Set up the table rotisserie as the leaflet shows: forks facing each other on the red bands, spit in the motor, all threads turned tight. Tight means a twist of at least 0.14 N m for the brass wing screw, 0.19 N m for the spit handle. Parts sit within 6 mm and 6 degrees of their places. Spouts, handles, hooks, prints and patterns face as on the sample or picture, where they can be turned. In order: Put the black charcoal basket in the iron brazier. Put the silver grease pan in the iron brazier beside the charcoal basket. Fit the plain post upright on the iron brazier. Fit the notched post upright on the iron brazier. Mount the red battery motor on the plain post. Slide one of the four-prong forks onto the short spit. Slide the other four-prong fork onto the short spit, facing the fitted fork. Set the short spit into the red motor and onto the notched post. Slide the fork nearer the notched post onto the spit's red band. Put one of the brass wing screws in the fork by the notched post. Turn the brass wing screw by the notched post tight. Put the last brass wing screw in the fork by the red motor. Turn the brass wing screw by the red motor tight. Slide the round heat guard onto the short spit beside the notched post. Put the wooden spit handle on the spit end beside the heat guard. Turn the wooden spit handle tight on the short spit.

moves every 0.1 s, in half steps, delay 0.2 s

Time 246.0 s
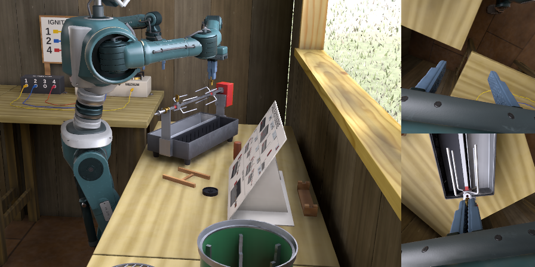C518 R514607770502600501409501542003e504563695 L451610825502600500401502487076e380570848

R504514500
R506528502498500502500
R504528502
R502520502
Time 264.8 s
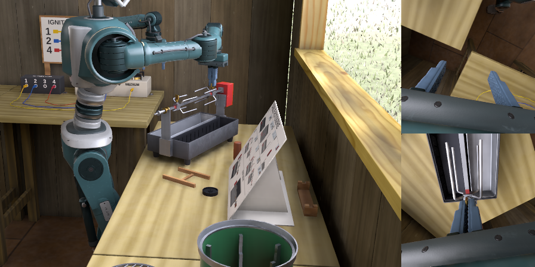C518 R515614770501600500414501551003e504566696 L451610825502600500401502487076e380570848

R500500500500614500500
R500502500500612500500
R500500500500612500500
R500500500500612500500
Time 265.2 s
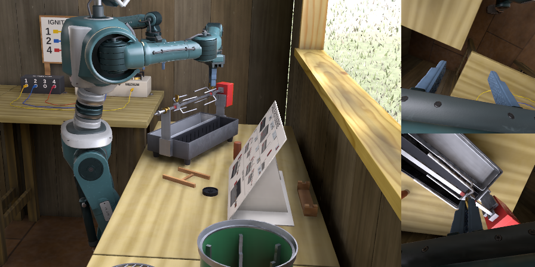C518 R515615770501600500478500598003e504566696 L451610825502600500401502487076e380570848

R502500500500612500500
R502500498500614500500
R500500498500614500500e502508500
R500500498500612500500 Le500500500
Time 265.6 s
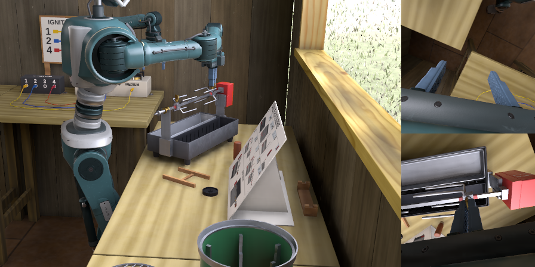C518 R515615770501600500556499583003e504566696 L451610825502600500401502487076e380570848

R500500500500612500500e500504504
R500500500500612500500 Le502508500
R500502500500612500500e500492502
R500500500500614502500
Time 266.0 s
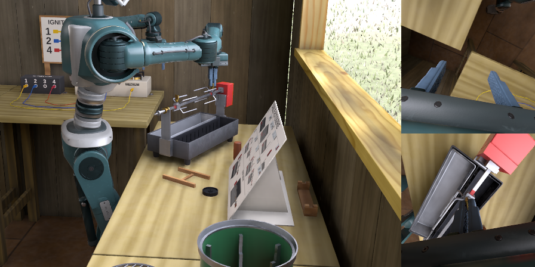C518 R515614770501600500599499515003e504568696 L451610825502600500401502487076e380570848

R500500500500614502500
R500500500500612500500
R498500500500612500500
R498500500500612502500
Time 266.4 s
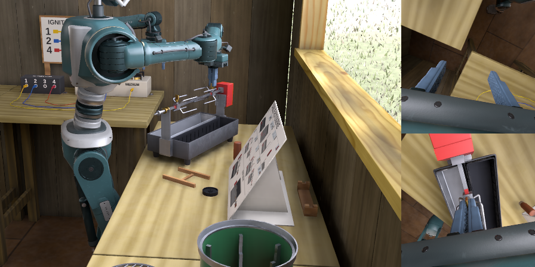C518 R515615770501600500584500446003e504567696 L451610825502600500401502487076e380570848

R500500500500612502500
R500500500500612502500
R498500502500612500500
R498500502500614500500
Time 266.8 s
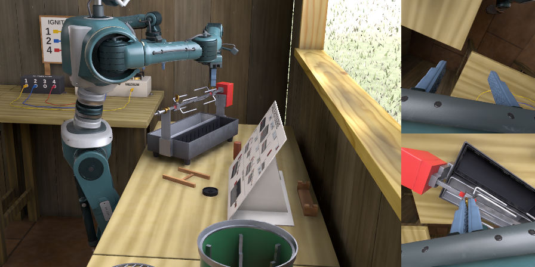C518 R515615770501600500519500402003e504567696 L451610825502600500401502487076e380570848

R498500502500614500500
R500500500500604502500
R500500502500566502500
R500500502502526500500
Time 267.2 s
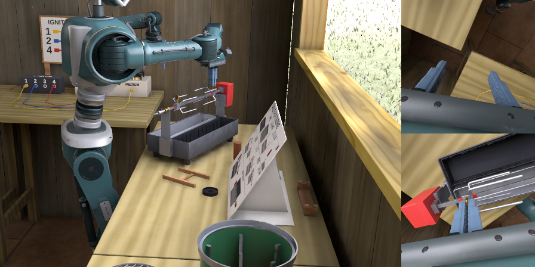C518 R515615770501600500433501426003e504567696 L451610825502600500401502487076e380570848

hold
hold
R500500500500516500500
R500500500500530500500
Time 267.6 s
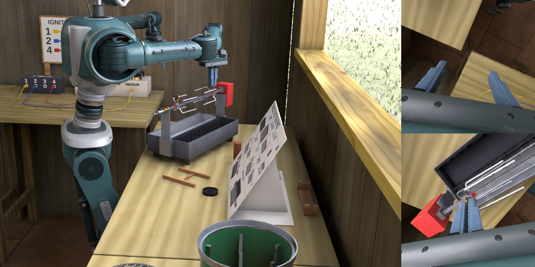C518 R515615770501600500420501440003e504567696 L451610825502600500401502487076e380570848

R500500500500524502500
hold
hold
hold
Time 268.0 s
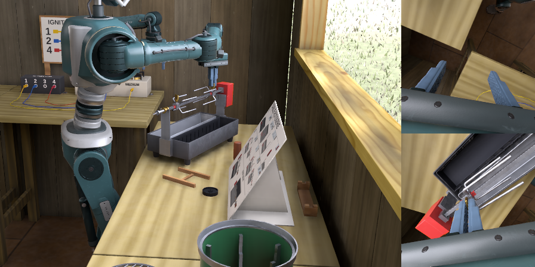C518 R515615770501600500413501450004e504566696 L451610825502600500401502487076e380570848

R498500500500506500520
hold
hold
hold
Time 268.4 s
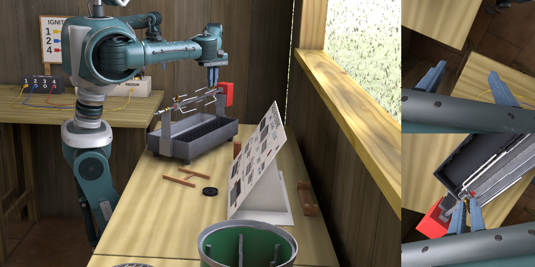C518 R515615770501600500413501452013e504567696 L451610825502600500401502487076e380570848

hold
R500502500500500500500
hold
hold
R500492500
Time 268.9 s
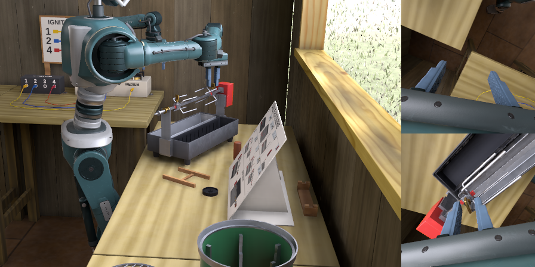C518 R515615770501600500412501453024e504567696 L451610825502600500401502487076e380570848

R500478500
R500466500
R500464500
R500472500
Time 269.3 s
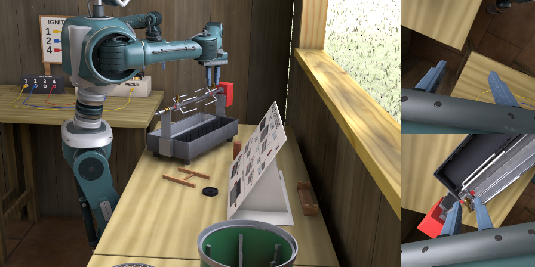C518 R515613770501600500412501453024e504566696 L451610825502600500401502487076e380570848

hold
R500496500
hold
hold
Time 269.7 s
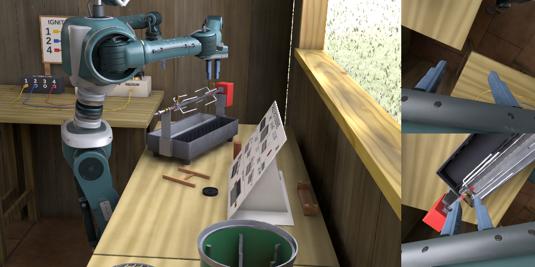C518 R514607770501600500412501453024e504563696 L451610825502600500401502487076e380570848

R498496480502500500540
R499492456504500502540
R500488426508502504540
R498484406510502504540
R498484396510502504500
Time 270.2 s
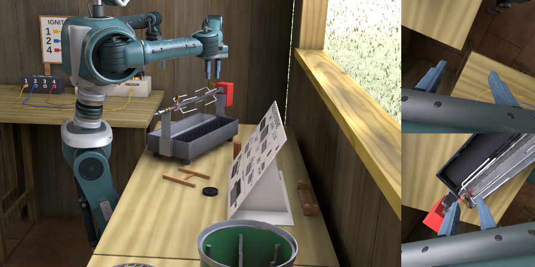C518 R514606766501600502412501452034e506563691 L451610825502600500401502487076e380570848

R496486396510502506500
R496490396510502506500
R498494396510502506500
R499496394508502506500
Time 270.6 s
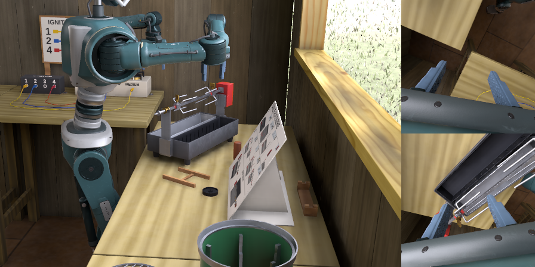C518 R514603745498600509411502454070e511564667 L451610825502600500401502487076e380570848

R499498394508502506500
R497500394510502506500
R496500396510502506500
R498500396508502506500
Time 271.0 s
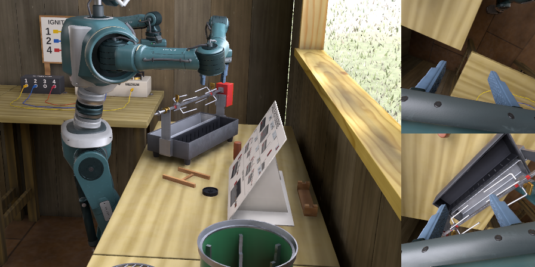C518 R513602723494598517411502455074e508568642 L451610825502600500401502487076e380570848

R498500396508502504500
R496500396510502504500
R496498396510500506500
R498500396508502506500
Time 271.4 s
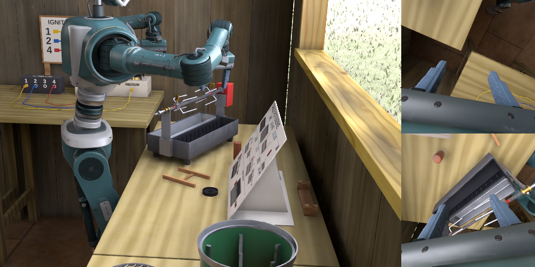C518 R513602701491597524410502457074e496571619 L451610825502600500401502487076e380570848

R498504396508502504500
R498514398510502504500
R498528402512502506500
R498550414510502506500
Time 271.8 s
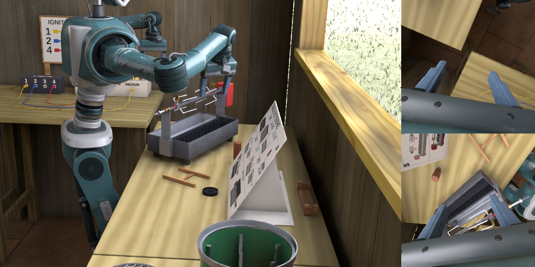C518 R512603679488594531409502458074e479571601 L451610825502600500401502487076e380570848

R498568426510502506500
R499582438510502504500
R499590448510502504500
R499594454510502504500
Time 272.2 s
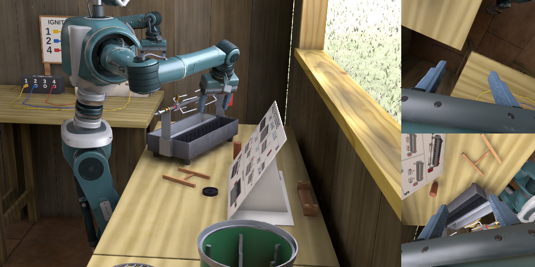C518 R512612660484590540409502460074e462569592 L451610825502600500401502487076e380570848

R499594456510502504500
R499594456510502504500
R499594458508502504500
R499594458508502504500
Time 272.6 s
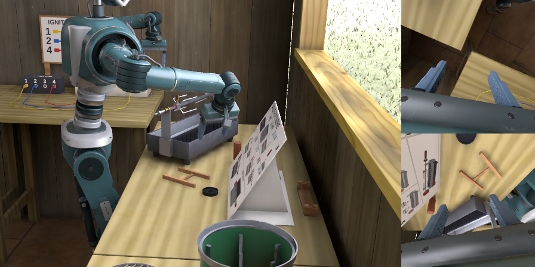C518 R512629651482587546408502461074e457569590 L451610825502600500401502487076e380570848

R499592458508502504500
R499576466508502504500
R499554474506502502500
R498528486
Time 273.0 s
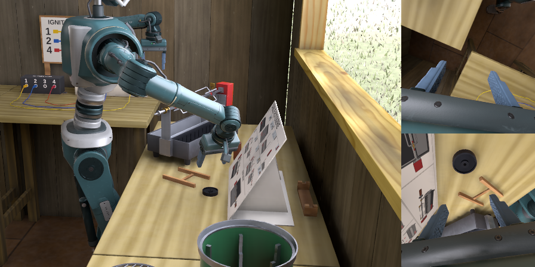C518 R512649642480583552407501463074e460572591 L451610825502600500401502487076e380570848

hold
hold
hold
hold
